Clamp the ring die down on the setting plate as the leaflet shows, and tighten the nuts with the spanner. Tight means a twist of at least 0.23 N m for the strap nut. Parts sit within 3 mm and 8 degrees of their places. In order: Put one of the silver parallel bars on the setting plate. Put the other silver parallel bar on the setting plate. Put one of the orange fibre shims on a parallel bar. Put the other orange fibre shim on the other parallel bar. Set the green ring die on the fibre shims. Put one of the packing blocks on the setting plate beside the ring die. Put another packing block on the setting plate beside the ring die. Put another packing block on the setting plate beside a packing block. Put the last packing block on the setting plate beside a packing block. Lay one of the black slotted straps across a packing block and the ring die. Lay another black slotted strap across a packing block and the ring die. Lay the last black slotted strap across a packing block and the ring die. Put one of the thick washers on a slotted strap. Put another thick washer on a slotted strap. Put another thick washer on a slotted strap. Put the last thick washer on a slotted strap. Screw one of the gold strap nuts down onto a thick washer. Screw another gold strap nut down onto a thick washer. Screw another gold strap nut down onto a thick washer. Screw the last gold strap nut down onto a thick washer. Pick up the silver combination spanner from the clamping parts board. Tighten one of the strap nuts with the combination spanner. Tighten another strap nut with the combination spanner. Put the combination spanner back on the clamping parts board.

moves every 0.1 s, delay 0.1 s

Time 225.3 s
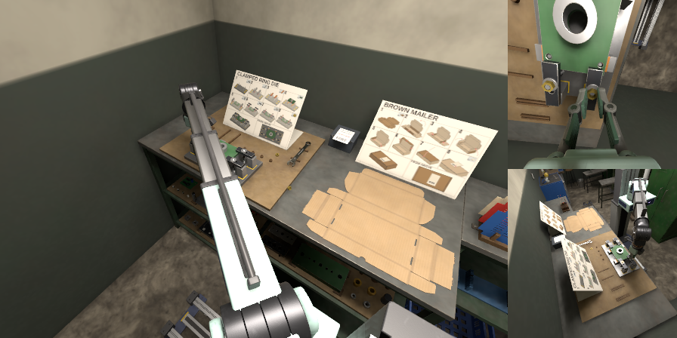C544 R436665470500600500450500414016e445610446

R501500499499578500500
R501500499499578500500
R501500499499579500500
R501500499500579500500
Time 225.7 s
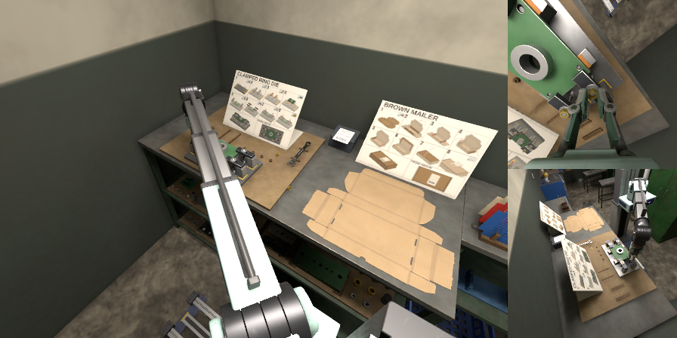C544 R436665470500600500401500485016e445610446

R500500499500579500500
R500500499500579500500
R500500499500579500500
R500500499500578500500
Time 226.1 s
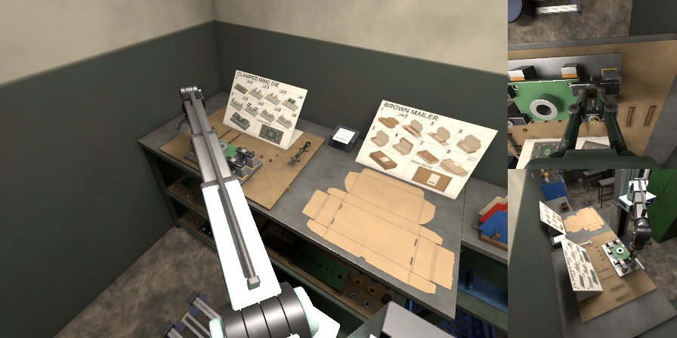C544 R437665470500600500427500568016e444610446

R500500499500578500500
R500500499500578500500
R500500499500578500500
R500500499500576501500
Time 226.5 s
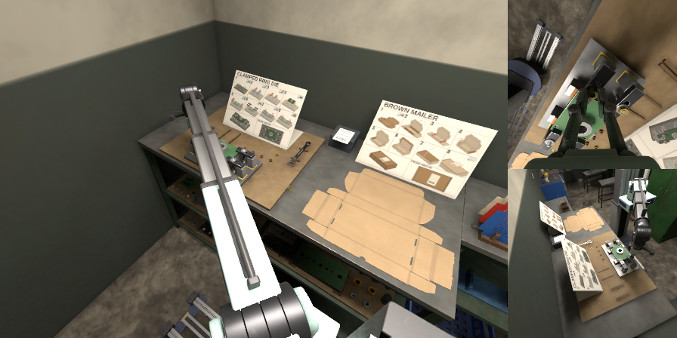C544 R437665470501600500508500600016e444610446

R500500499500567500500
R500500500500555500500
R500500500500538500500
R500500500500525500510
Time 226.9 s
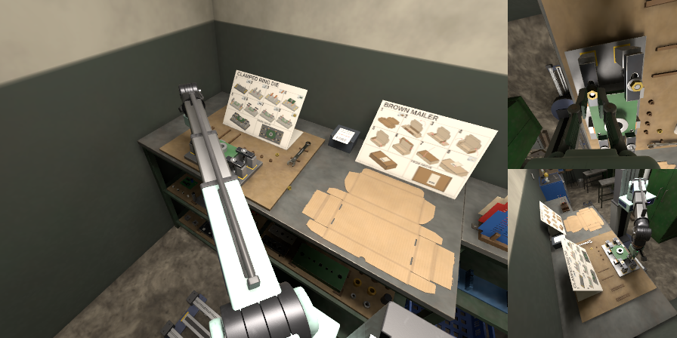C544 R437665470500600500573500569016e445610446

R500500500500513500508
hold
hold
hold
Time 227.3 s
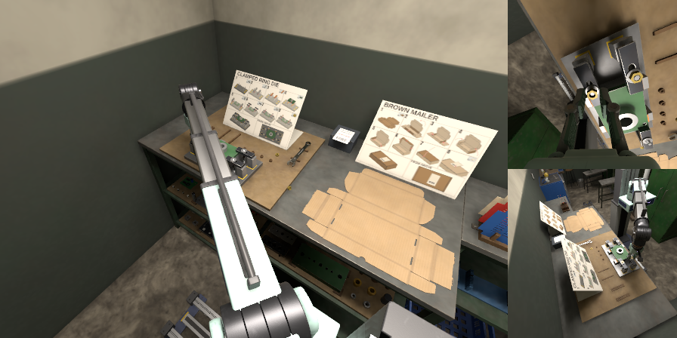C544 R437665470500600500583500556024e445610446

hold
R500500500500475500500
R500500500500450500500
R500500500500432500500
R500500500500425500500
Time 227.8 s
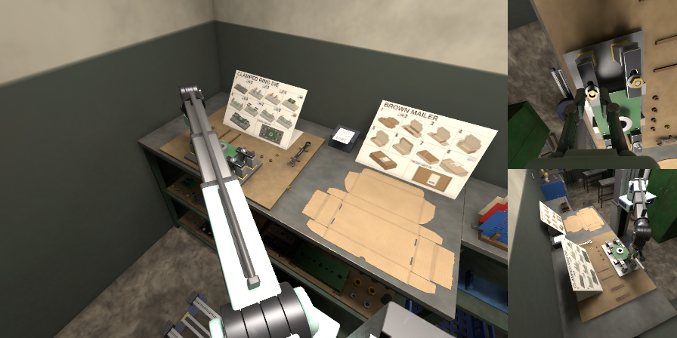C544 R437665470500600500568500573024e445610446

R500500500500423500500
R500500500500422500500
R500500500500422500500
R500500500500422500500
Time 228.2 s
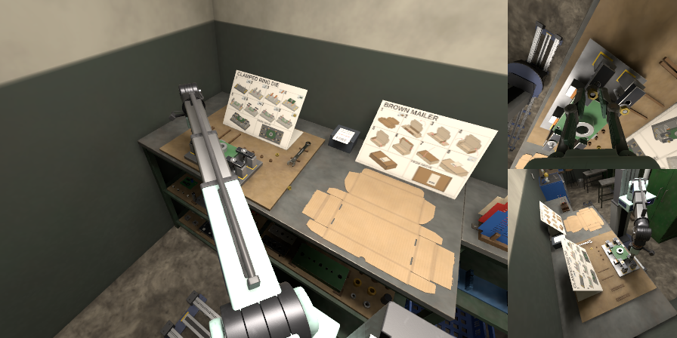C544 R437665470500600500488500599024e445610446

R500500500500422500500
R500500500500422500500
R500500500500422500500
R500500500500423500500
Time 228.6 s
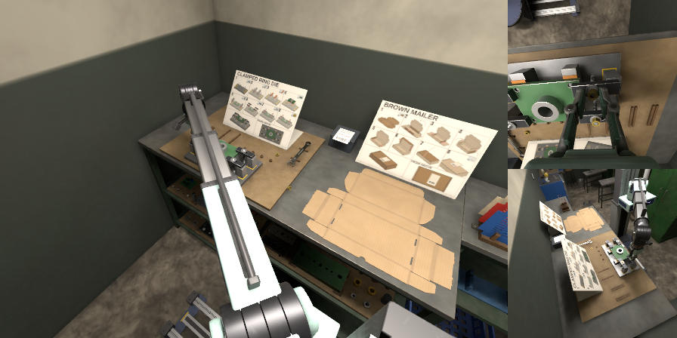C544 R437665470500600500415500553024e445610446

R500500500500423500500
R500500500500422500500
R500500500500422499500
R500500500500422499500
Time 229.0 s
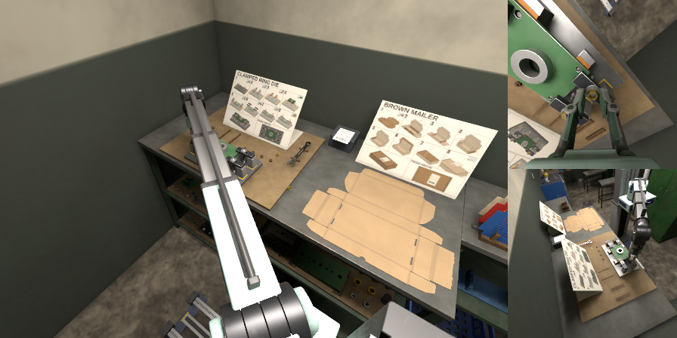C544 R437665470500600500405500468024e445610446

R500500500500422500500
R500500500500422500500
R500500500500422500500
R500500500500422500500
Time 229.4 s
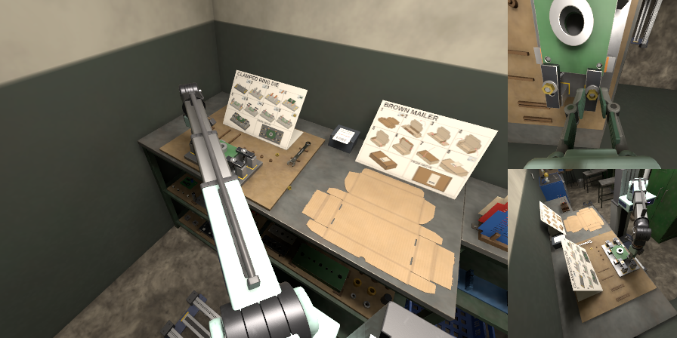C544 R437665470500600500466500406024e445610446

R500500500500422500500
R500500500500424500500
R500500500500433500500
R500500500500445500500
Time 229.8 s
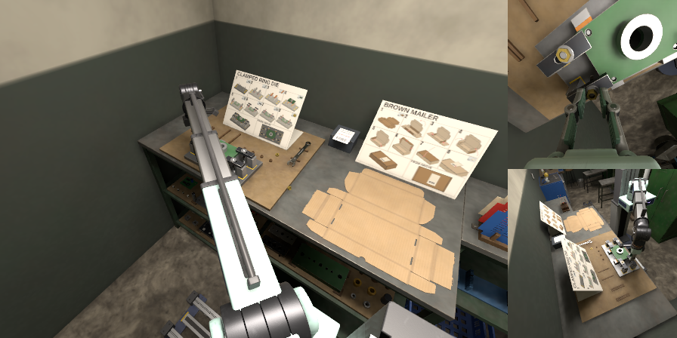C544 R437665470500600500552500415024e445610446

R500500500500462500500
R500500500500476500487
R500500500500487500500
hold
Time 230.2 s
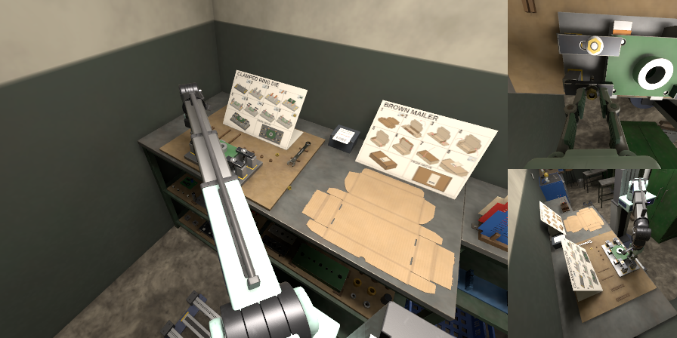C544 R437665470500600500587500452024e445610446

hold
hold
hold
R500500499500500500494
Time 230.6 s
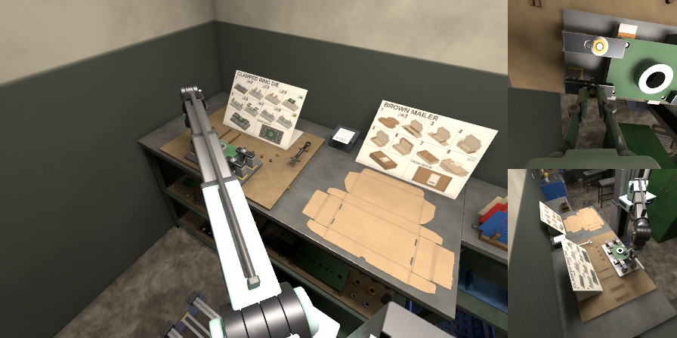C544 R437665470500600500590500456016e445610446

hold
hold
R500500499500525500500
R500500499500550500500
R500500499500569500500
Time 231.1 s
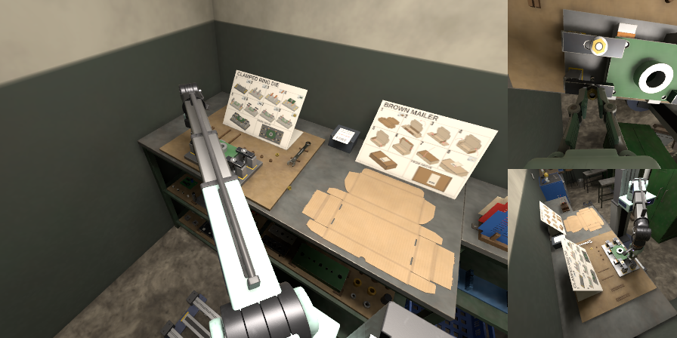C544 R437665470500600500587500451016e445610446

R500500499500576500500
R500500499500578500500
R500500499500578500500
R500500499500578500500
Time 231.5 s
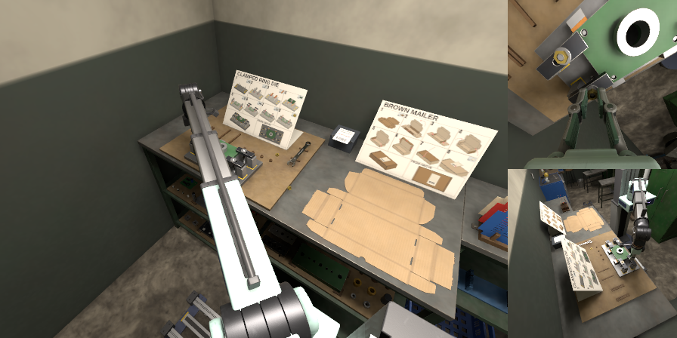C544 R437665470500600500525500403016e445610446

R500500499499578500500
R500500499499579500500
R500500499500579500500
R500500499500578500500
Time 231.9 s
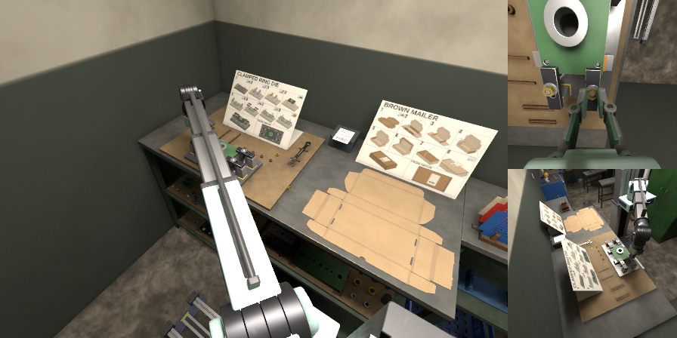C544 R436665470500600500440500420016e445610446

R500500499500578500500
R500500499500578500500
R500500499500578500500
R500500499500578501500
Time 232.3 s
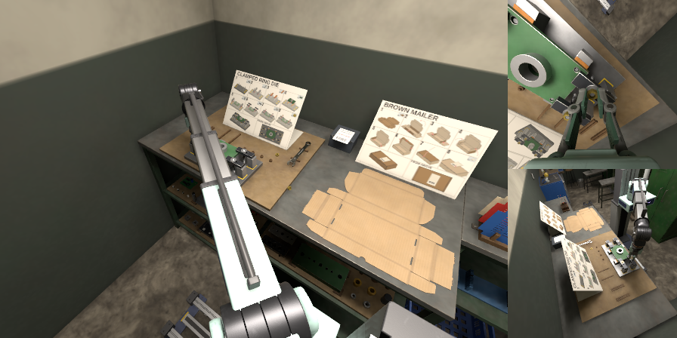C544 R436665470500600500400500497016e444610446

R500500499500578501500
R500500499500578501500
R500500499500578500500
R500500499500578500500
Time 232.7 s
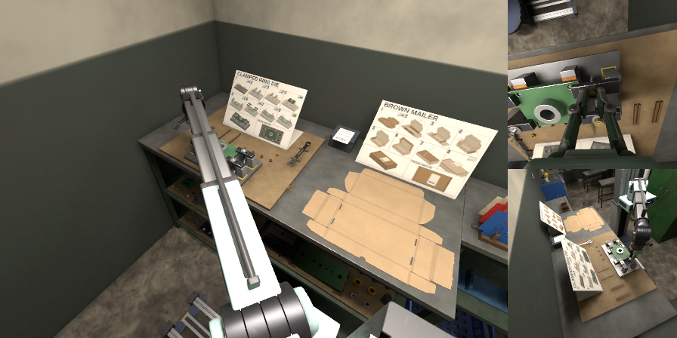C544 R437665470500600500435500576016e444610446

R500500499500578500500
R500500499500578500500
R500500499500577500500
R500500499500568500500
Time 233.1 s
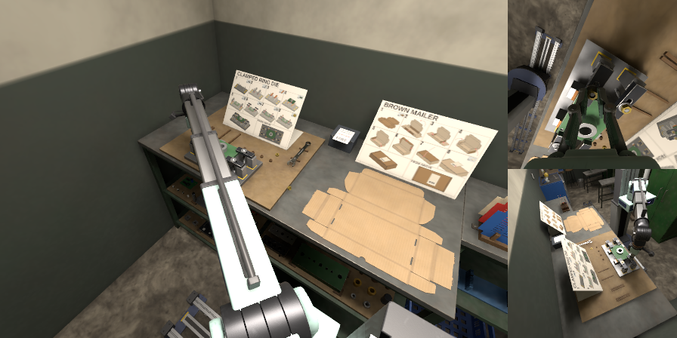C544 R436665470500600500518500598016e444610446

R500500499500555500500
R500500499500539500500
R500500499500525500510
R500500499500513500508
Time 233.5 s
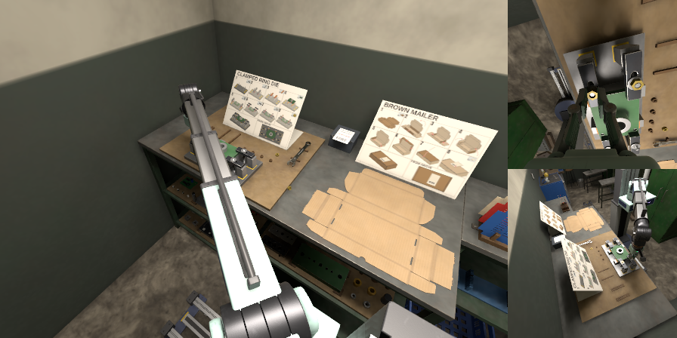C544 R436665470500600500576500565016e444610446

R500500499500506500500
hold
R500500501
hold
